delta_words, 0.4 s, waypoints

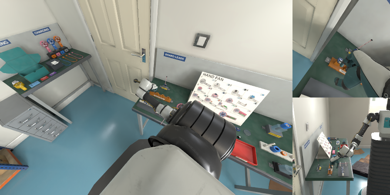R 37 674 580, 0 100 -1, 52 0 86, 22, tips 15 21 124, 15 73 125, 6 44 74, -10 40 66, -22 39 60. Base. Head -48 52. Camera 1540, 0 79 61, 100 0 0

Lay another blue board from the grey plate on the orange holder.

R left 39 down 15 near 70 tipnear 1 cw 4 open 1t500500500i500500500m500499500r500500499l500500500 B500500500
